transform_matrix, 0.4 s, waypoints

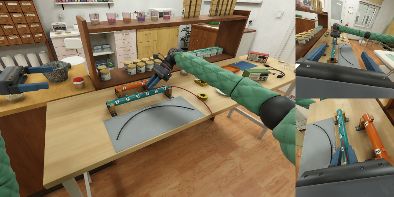R 819 229 942, -52 53 -67, 71 71 0, 21. L 490 498 1111, 61 -79 -7, -79 -61 -5, 110. Camera 147 31 1339, 79 24 -56, 29 -96 0
right matrix: -0.473 0.707 -0.525 0.819 0.470 0.707 0.529 0.229 0.745 0.004 -0.667 0.942; gripper: 0.021
left matrix: 0.007 -0.791 0.612 0.490 -0.083 -0.610 -0.788 0.498 0.997 -0.045 -0.070 1.111; gripper: 0.110

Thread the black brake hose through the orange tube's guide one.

right matrix: -0.470 0.711 -0.524 0.823 0.473 0.703 0.531 0.224 0.746 0.002 -0.666 0.978; gripper: 0.026
left matrix: 0.006 -0.791 0.612 0.489 -0.084 -0.610 -0.788 0.498 0.996 -0.047 -0.070 1.111
